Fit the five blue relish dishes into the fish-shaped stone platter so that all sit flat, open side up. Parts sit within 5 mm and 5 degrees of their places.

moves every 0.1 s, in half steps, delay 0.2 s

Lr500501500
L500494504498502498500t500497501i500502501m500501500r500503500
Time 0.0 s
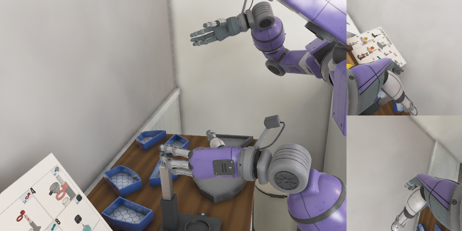C523 R524545534408503461466543584096t515488623i521606624m504606625r487607622e609588570 L505584403457506590590495543096t515512623i521394624m504394625r487393622e598637362

L499482512494504497500t500489503i500506502m500503501
L497464528485510495500t500497501i500502501m500501500
L497450545477516490500t500501500m500502500
L496446561471518489500
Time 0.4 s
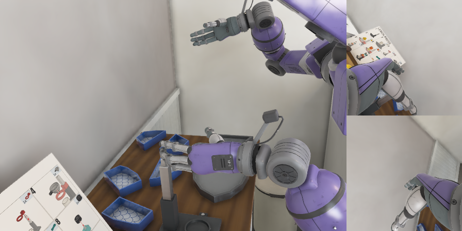C523 R524545534408503461466543584096t515488623i521606624m504606625r487607622e609588570 L505581406460512591591495540093t515505625i521398626m504396626r487396622e593633358

L496454575469520489500
L495466583467520491500
L495480583467520491500
L496490583467520491500e410430519
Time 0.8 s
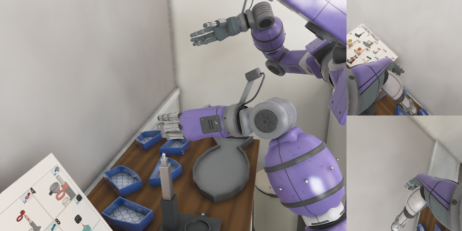C523 R524545534408503461466543584096t515488623i521606624m504606625r487607622e609588570 L505572421475534591596496528096t515510624i521398626m504397625r487396622e572614348

L497496585467520493500
L495504591467520495500
L495516589468520497500
L497532589468522497500
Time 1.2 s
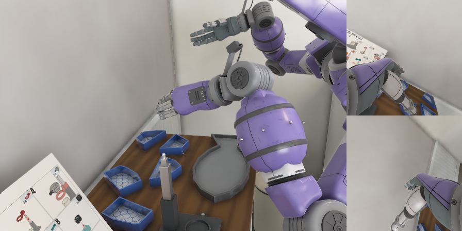C523 R524545534408503461466543584096t515488623i521606624m504606625r487607622e609588570 L504572438490556582599496516096t515510624i521398625m504397625r487396622e553601356

L497548589466522500500
L495562591466520502500
L495572591466520502500
L497576591466520502500
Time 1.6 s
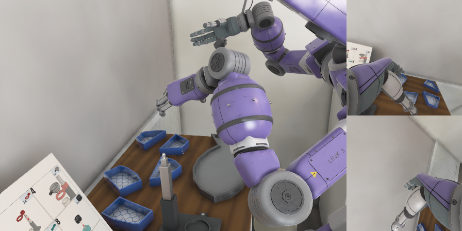C523 R524545534408503461466543584096t515488623i521606624m504606625r487607622e609588570 L504582456501575567600497501096t515510624i521398625m504397625r487396622e542598371

L499576589466520503500
L497578591466520505500
L497576589469520507500
L499576589469520507500
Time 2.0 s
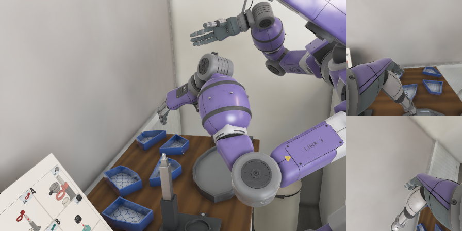C523 R524545534408503461466543584096t515488623i521606624m504606625r487607622e609588570 L504599474508589545599497487096t515510624i521398625m504397625r487396622e537598387

L499578591469520509500
L499578589469520511500
L500574578469520511500e500490578
L501568566471520513500
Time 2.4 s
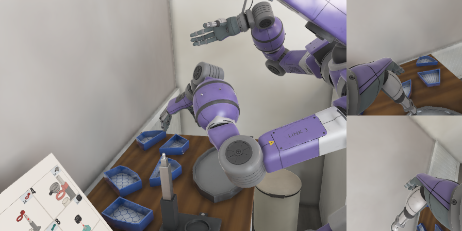C523 R524545534408503461466543584096t515488623i521606624m504606625r487607622e609588570 L503615492508597522596498473096t515510624i521398625m504397625r487396622e535597405

L499558550475516513500
L499540532483512510500
L500526516488508505500
L501514506494504503500
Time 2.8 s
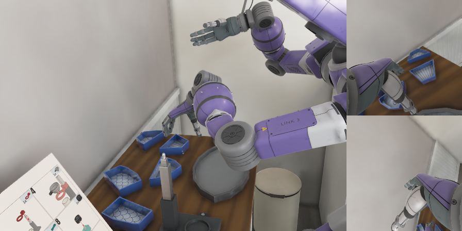C523 R524545534408503461466543584096t515488623i521606624m504606625r487607622e609588570 L503627501502600504593500463096t515510624i521398625m504397625r487396622e536596416

hold
hold
hold
B505499497
B518496489
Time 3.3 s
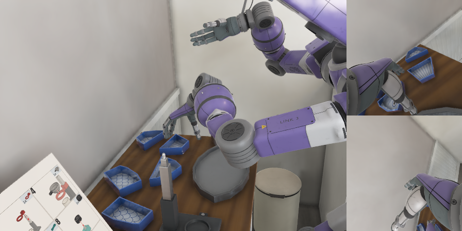C523 R524545534408503461466543584096t515488623i521606624m504606625r487607622e609588570 L503629503500600500592500460096t515510624i521398625m504397625r487396622e537596419

B533493479
L493506505 B543490473
B542490474
B532493481
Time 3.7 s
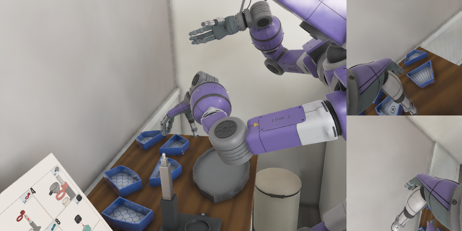C523 R520545542407503465469543585096t515488623i521606624m504606625r487607622e604588576 L498629511500600500590500457096t515510624i521398625m504397625r487396622e525596429

B515497491
hold
hold
hold
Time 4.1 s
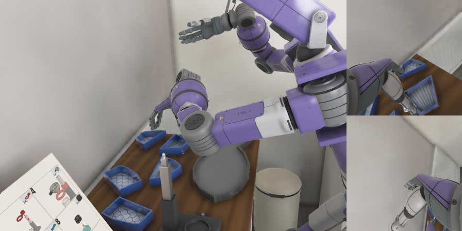C523 R513545553405504469473543586096t515488623i521606624m504606625r487607622e601588581 L489630523501600500588499453096t515510624i521398625m504397625r487396622e516596437

hold
hold
hold
hold
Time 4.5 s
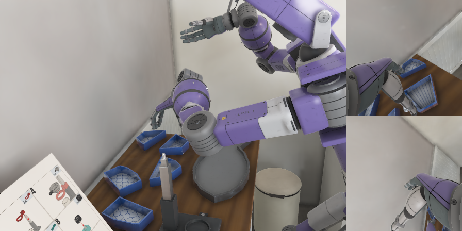C523 R514545552405503469473543586096t515488623i521606624m504606625r487607622e601588581 L490629522500600500588500453096t515510624i521398625m504397625r487396622e517596436

hold
L500502502
L500508502
L502516502
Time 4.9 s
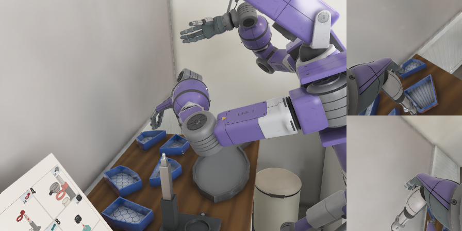C523 R514545552405503469473543586096t515488623i521606624m504606625r487607622e601588581 L490629522500600500588500453096t515510624i521398625m504397625r487396622e517596436

L500524502
L500528502
L500524502
L500516500
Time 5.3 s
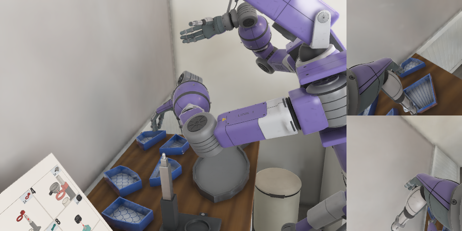C523 R514545552405503469473543586096t515488623i521606624m504606625r487607622e601588581 L491633523500600500588500453096t515510624i521398625m504397625r487396622e518598436

hold
hold
L500500500
hold
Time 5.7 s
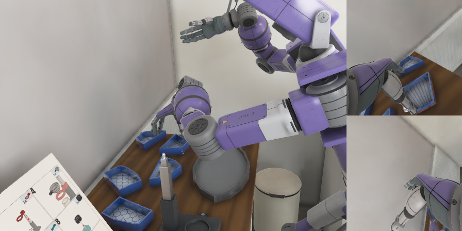C523 R514545552405503469473543586096t515488623i521606624m504606625r487607622e601588581 L491636523500600500588500453096t515510624i521398625m504397625r487396622e518599436

L502502502500502500500
L511508504
L520518508
L525530514
L527538513500502502500
L518534509
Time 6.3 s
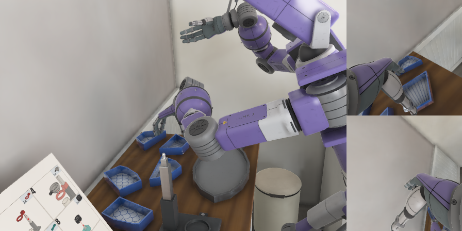C523 R514545552405503469473543586096t515488623i521606624m504606625r487607622e601588581 L493638524500600500588500452096t515510624i521398625m504397625r487396622e519602437

L509524504
L500512500
hold
hold
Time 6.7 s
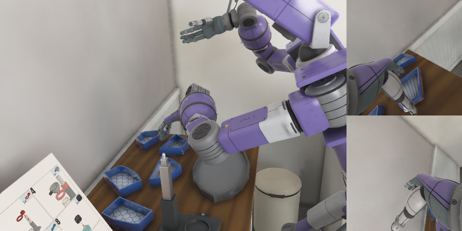C523 R514545552405503469473543586096t515488623i521606624m504606625r487607622e601588581 L497645526499600500587501451096t515510624i521398625m504397625r487396622e521605438

hold
L500508500
L500514502t500496501i500501500m500502500r500503500
L500518502500500498500t500493501i500503500m500505500r500505500
L500514500i500502500r500505500
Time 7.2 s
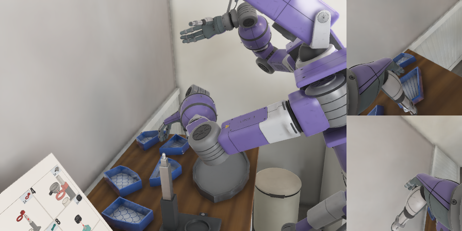C523 R514545552405503469473543586096t515488623i521606624m504606625r487607622e601588581 L496646526499600500587501451096t515510624i521398626m504397625r487396622e521605438

L500510500t500496500i500499499m500505500r500505500
L500508500t500497500i500492498m500505500r500505500
Lt500497500m500505500r500505500
Lt500497500m500505500r500505500
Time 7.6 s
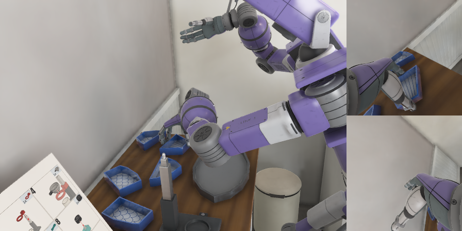C523 R514545552405503469473543586096t515488623i521606624m504606625r487607622e601588581 L496648526500600500587500451084t515502625i521405627m504402625r488403622e522606438

Lt500501500m500505500r500505500
Lm500505500r500505500
Lt500497500i500501500m500501500r500499500
Lt500487501i500505502r500496500
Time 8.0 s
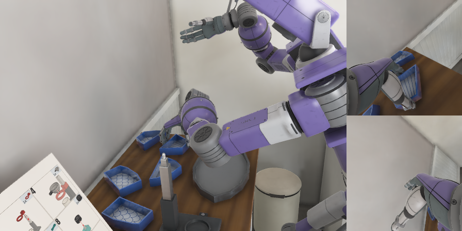C523 R514545552405503469473543586096t515488623i521606624m504606625r487607622e601588581 L496649526500600500587500451084t515502625i521397625m504408625r488408621e522606438

Lt500480501i500508502m500501500r500497500
Li500506502m500504500
Li500505501m500509499r500504500
Lm500510499
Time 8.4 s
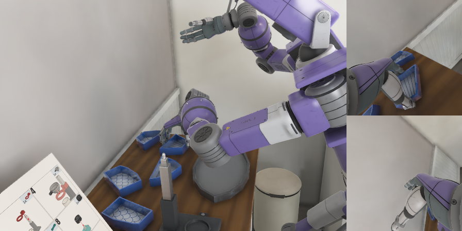C523 R514545552405503469473543586096t515488623i521606624m504606625r487607622e601588581 L496649526500600500587500451077t516496625i521402627m504405625r487405621e522606438

hold
Lm500507500r500504500
L502498500t499484500r500502500
L502490500e494488501
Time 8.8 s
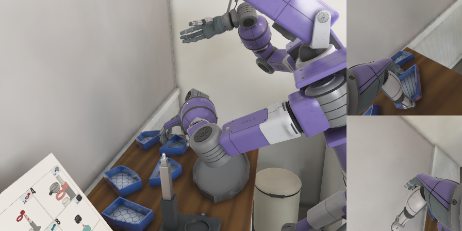C523 R514545552405503469473543586096t515488623i521606624m504606625r487607622e601588581 L496649526500600500587500451077t516498625i521404627m504408625r487407621e522606438

L502478500498502500500
L506460501498508500500
L516450501500516500500
L529452501500526500500
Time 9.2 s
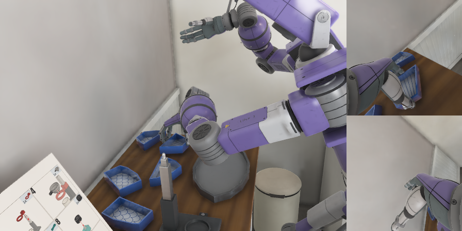C523 R514545552405503469473543586096t515488623i521606624m504606625r487607622e601588581 L497645526500600499586499449077t515498625i521404627m504408625r487408621e520604438

L540462498500536500500
L549476501500540500500
L557488501502540500500
L557496501500538500500e495500483
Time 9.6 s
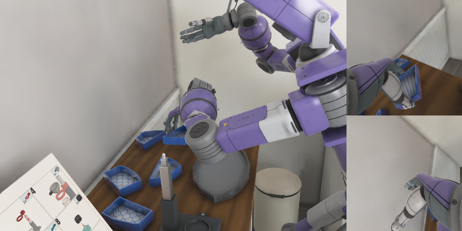C523 R514545552405503469473543586096t515488623i521606624m504606625r487607622e601588581 L505637526500600500572500431077t515498625i521404627m504408625r487408621e518602434

L559498501500540500500e495498485
L559498499500540500500e495498487
L559500499500540498500
L557498501500538498500
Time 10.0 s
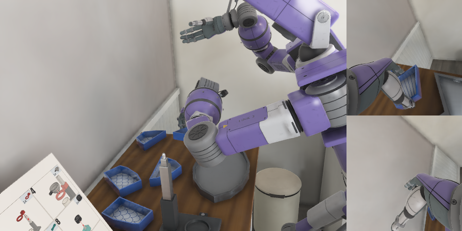C523 R514545552405503469473543586096t515488623i521606624m504606625r487607622e601588581 L517637526500600500549500413077t515498625i521404627m504408625r487407621e518602431

L557496501500538500500
L557498501500540500500
L557498499500540500500
L557498501500540498500
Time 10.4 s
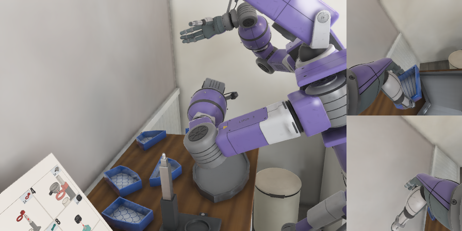C523 R514545552405503469473543586096t515488623i521606624m504606625r487607622e601588581 L529637526500600500523500403077t515498625i521404627m504408625r487407621e518602430

L559498501500540498500
L553500500500540500500
L547502499502538500500i500502501m501506500
L537508501502536498500e499496506
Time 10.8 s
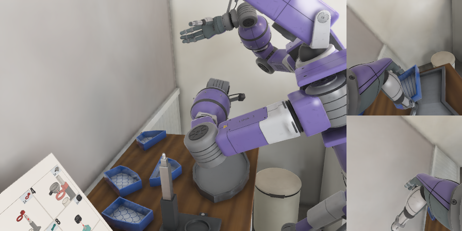C523 R514545552405503469473543586096t515488623i521606624m504606625r487607622e601588581 L541637526500600500494500400077t515498625i521404627m504408625r487407621e518602432

L527514501500530498500
L514510499500520500500
L508506500500512500500t499485500m501508500r500504501
L502502500500506500500
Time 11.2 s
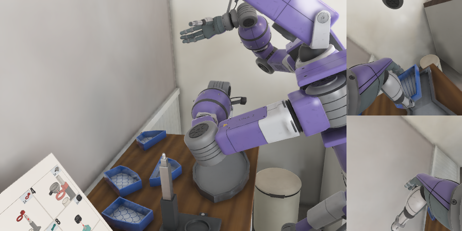C523 R514545552405503469473543586096t515488623i521606624m504606625r487607622e601588581 L547640526500600500473500404077t515497625i521404627m504407626r487407621e518602433

L500500500
hold
Lm500508499r501503500
hold
L505500493
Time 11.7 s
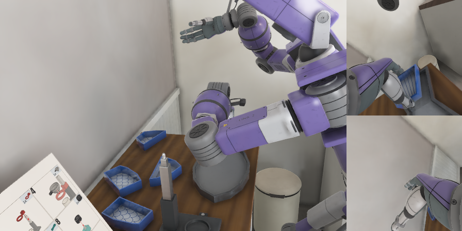C523 R514545552405503469473543586096t515488623i521606624m504606625r487607622e601588581 L547640526501600500470500405077t515497625i521404627m504407626r487407622e518602433

L508502488
L510504486502502500500
L510504486
L506508491
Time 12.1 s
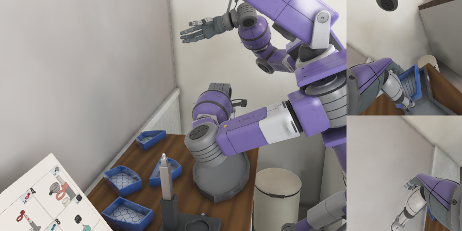C523 R514545552405503469473543586096t515488623i521606624m504606625r487607622e601588581 L548641525501600500470501405076t515497625i521404627m504407626r488407622e518603432

L503514495
L500516500
L500512500
L500508500
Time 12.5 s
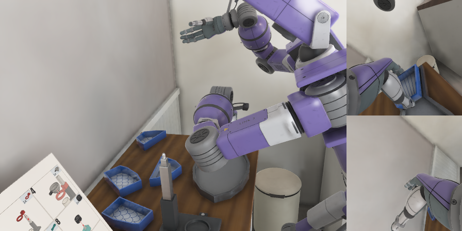C523 R514545552405503469473543586096t515488623i521606624m504606625r487607622e601588581 L549644523501600501469501405076t515497625i521404627m504407626r488407622e519605430

L500506500
L500506500
hold
hold
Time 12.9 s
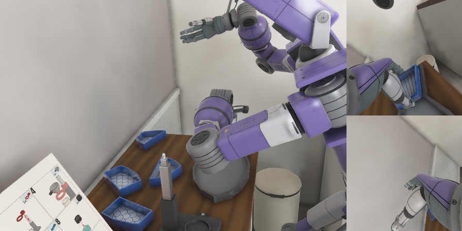C523 R514545552405503469473543586096t515488623i521606624m504606625r487607622e601588581 L549645523501600501469501405076t515497625i521404627m504407626r488407622e519606430

hold
L500496500
L500494500
L500488500
L500482500
L500480500
